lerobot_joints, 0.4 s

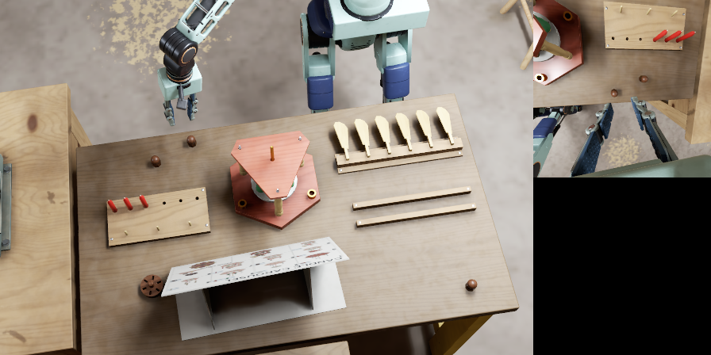R joints 72 41 17 76 -15 57 -67, 317 -556 163, 4 -14 -99, 24 -96 14, 42. Torso joints 395. Base. Camera 1282 -407 1747, -43 3 -90, 15 99 -4
{"j1.pos": 72.4, "j2.pos": 40.8, "j3.pos": 16.8, "j4.pos": 76.3, "j5.pos": -15.2, "j6.pos": 57.0, "j7.pos": -66.8, "grip.pos": 30, "t1.pos": 394.6, "forward.pos": 0.0, "left.pos": 0.0, "turn_left.pos": 0.0}

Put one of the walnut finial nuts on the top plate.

{"j1.pos": 76.0, "j2.pos": 47.7, "j3.pos": 23.2, "j4.pos": 73.8, "j5.pos": -20.5, "j6.pos": 59.0, "j7.pos": -97.0, "grip.pos": 30, "t1.pos": 394.6, "forward.pos": 0.0, "left.pos": -0.1, "turn_left.pos": 0.0}
